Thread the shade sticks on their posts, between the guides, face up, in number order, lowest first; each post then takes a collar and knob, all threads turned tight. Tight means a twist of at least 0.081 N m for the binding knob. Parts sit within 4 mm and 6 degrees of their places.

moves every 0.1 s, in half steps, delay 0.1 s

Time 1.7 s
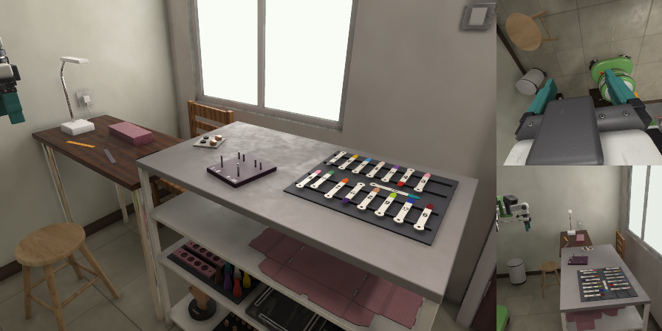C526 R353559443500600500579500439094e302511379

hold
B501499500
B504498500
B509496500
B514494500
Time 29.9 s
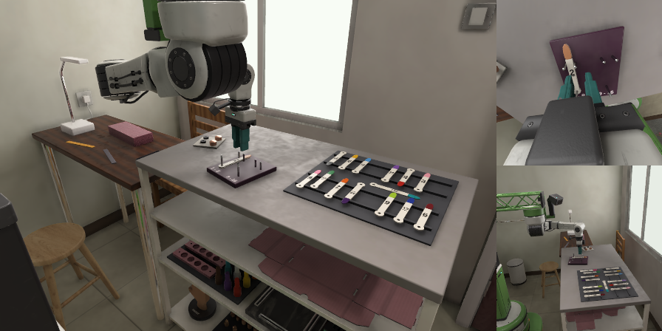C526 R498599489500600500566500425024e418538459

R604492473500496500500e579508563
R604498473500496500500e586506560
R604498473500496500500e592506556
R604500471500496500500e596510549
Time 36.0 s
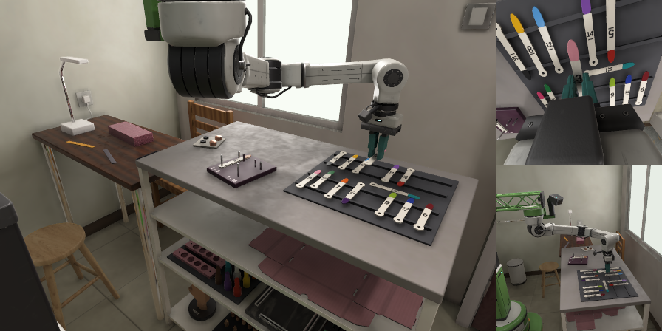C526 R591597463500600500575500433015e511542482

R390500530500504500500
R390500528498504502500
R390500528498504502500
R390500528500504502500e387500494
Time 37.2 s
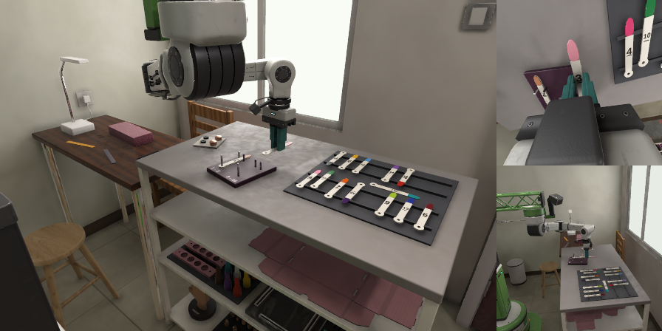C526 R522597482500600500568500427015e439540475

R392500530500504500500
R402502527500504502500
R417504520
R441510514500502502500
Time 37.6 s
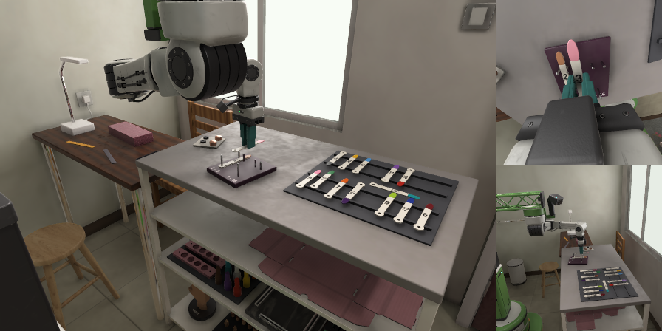C526 R499598488500600500566500425015e421538461

R463514511e478498477
R482514505e489500489
R494510502e496500496
R500508500
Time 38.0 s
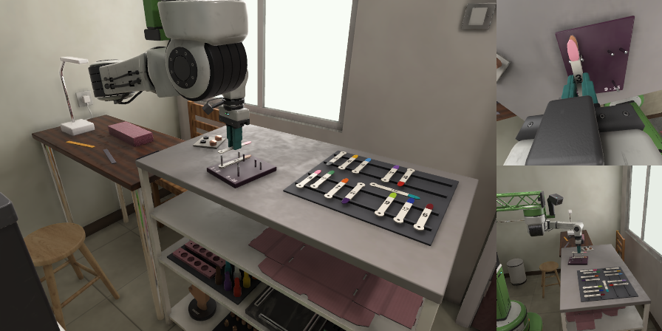C526 R490600491500600500565500424015e415538456

hold
hold
hold
R502502500
R502504500
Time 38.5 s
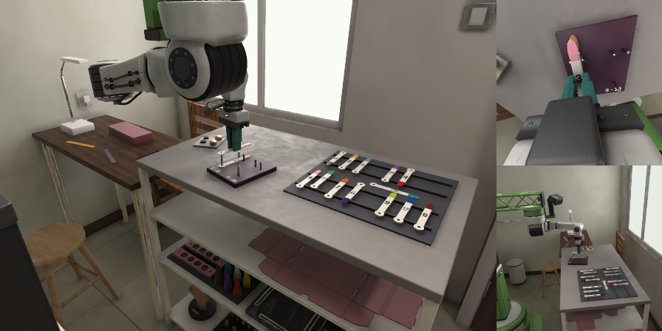C526 R490601491500600500565500424015e415538456

R500508502
R500510502
R500510500
R500510500
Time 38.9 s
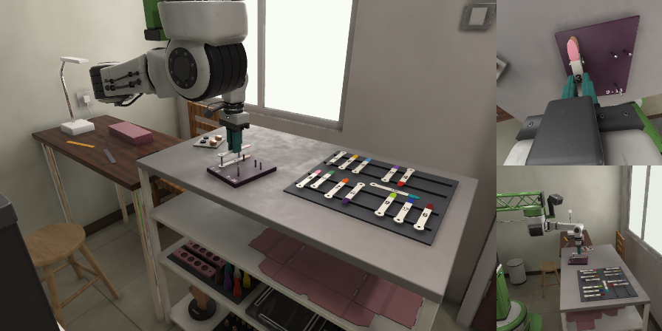C526 R490603491500600500565500424015e416540456

R500510500
R500512500
R500512500
R500512498
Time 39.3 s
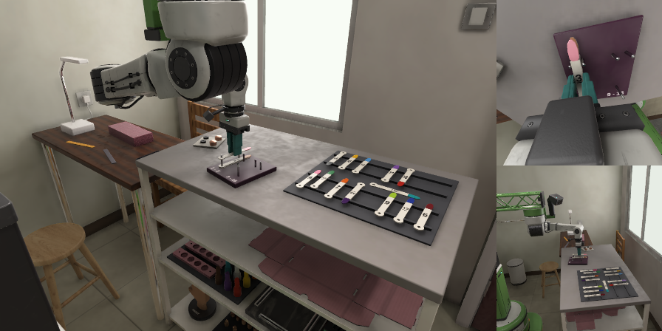C526 R490606491500600500565500424015e416541456

R500510498
R500510500
R500510500
R500512500
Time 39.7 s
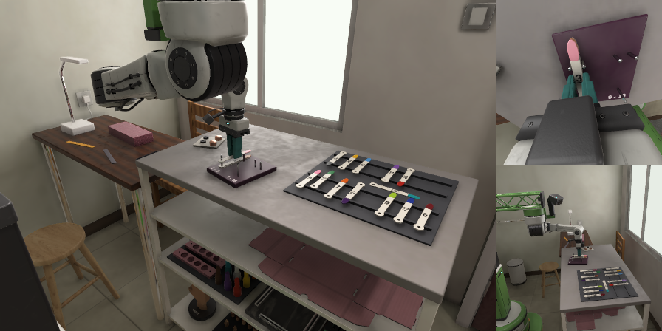C526 R490608491500600500565500424015e416542455

R500510500
R500510500
R500510500
R500512500
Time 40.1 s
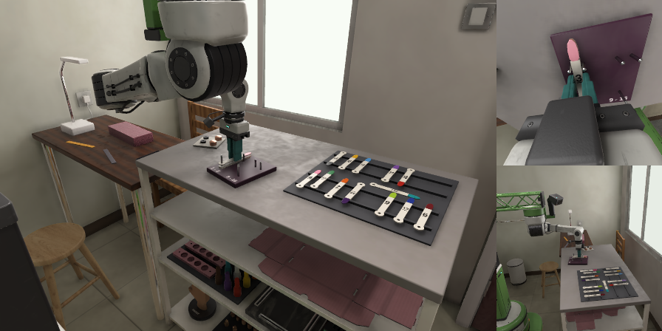C526 R490611491500600500565500424015e416544455

hold
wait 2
R500500498500500500510
R500500498500500500509
hold
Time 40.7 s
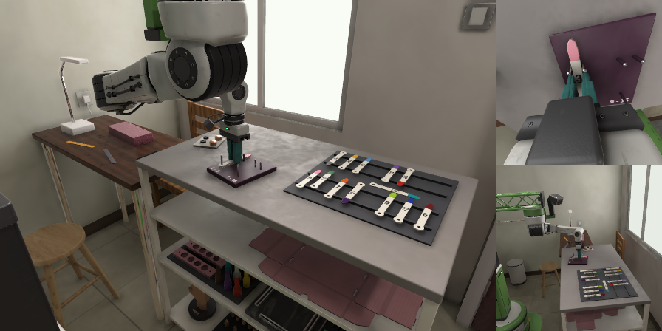C526 R490612491500600500565500424015e417545455

hold
hold
hold
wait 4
R500484500
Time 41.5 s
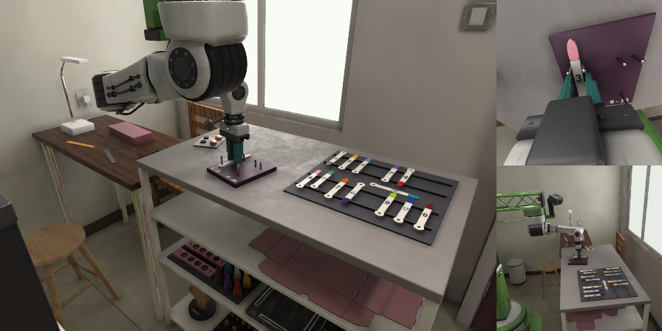C526 R490612491500600500565500424024e417545455

R502468500
R510448495
R523438488500498500500e503466518
R550446472500496500500e522476533
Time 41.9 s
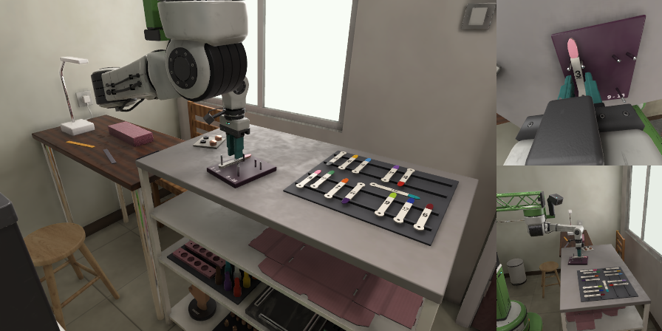C526 R491606491500600500565500424024e416542456

R577464458500494500500e543492547
R593482451500492500500e558506554
R597494449500492500500e572512557
R597500449500492500500e580514556
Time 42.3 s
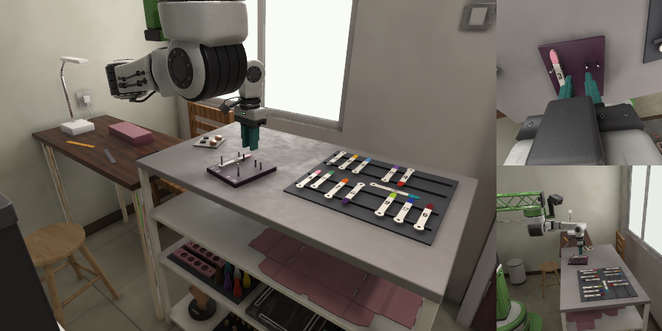C526 R505597483500600500569500427024e425539465

R597500449500492500500
R597500449500490498500
R598500447500492498500
R595508449500492500500
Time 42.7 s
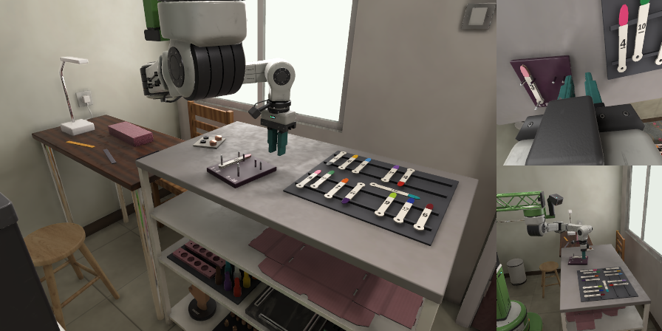C526 R526597472500600500573500432024e443543476

R589520452500492500500e600520529
R568534463500494498500
R544544477500496498500
R521540490
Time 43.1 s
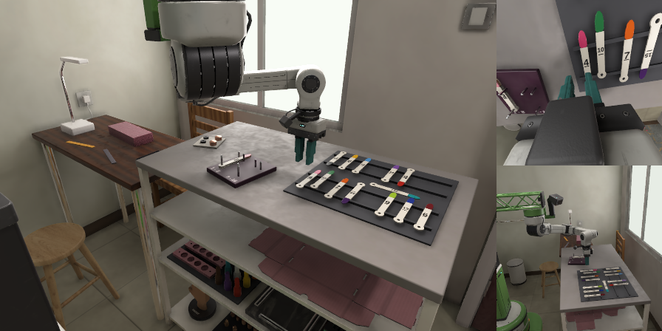C526 R544601462500600500577500436024e464548482

R508530495
R500518498
R500510500
R500504500
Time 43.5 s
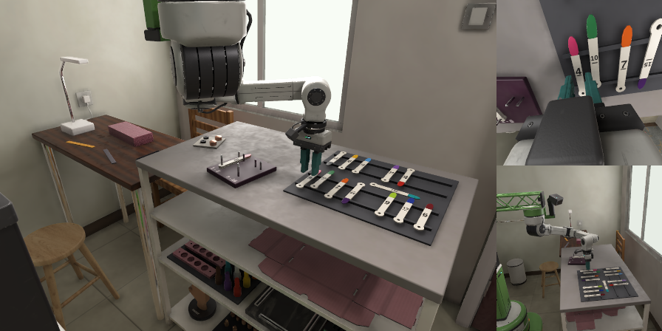C526 R547608460500600500577500437024e466552481

R500502500
hold
hold
hold
R500512500
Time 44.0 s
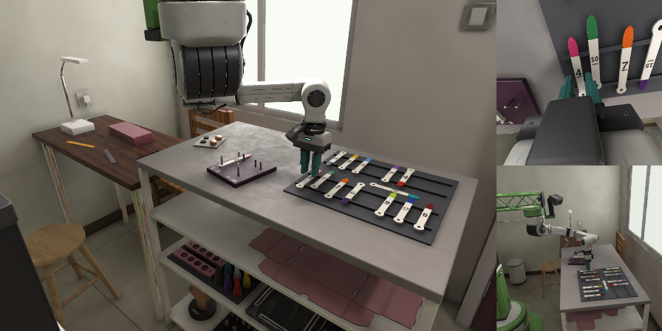C526 R547609460500600500577500437024e466552481

R500524500
R500524500
R498514502
R498506500
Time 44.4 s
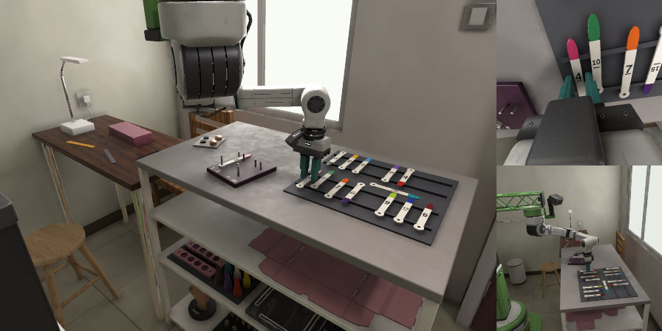C526 R547613461500600500577500437024e466554480

R500502500
hold
R500500500500500500487
hold
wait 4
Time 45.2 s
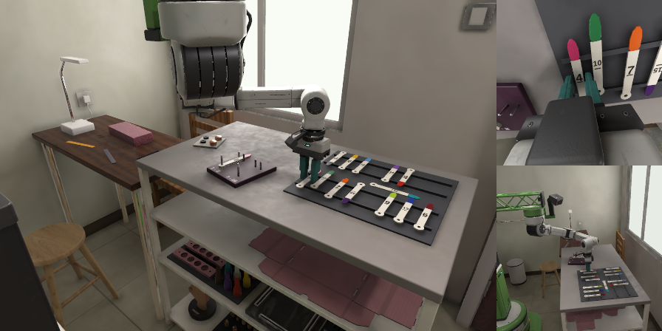C526 R546614461500600500577500437024e466555480

hold
hold
R500496498
R500486498
